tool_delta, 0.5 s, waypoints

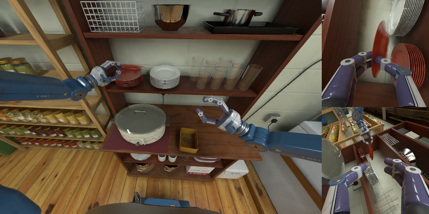R 178 312 332, -81 -24 53, 37 -92 15, 40, tips 0 -29 145, 12 28 147, -12 28 147. L -225 248 559, 56 -3 83, 6 100 -1, 0, tips 0 8 144, 12 -10 147, -12 -9 146. Camera 705, 0 70 72, 100 0 0

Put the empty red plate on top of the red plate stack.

R501500499500500500500t500500500i500500499m500501500 L458501510496489506499t500480489i500519490m500518492
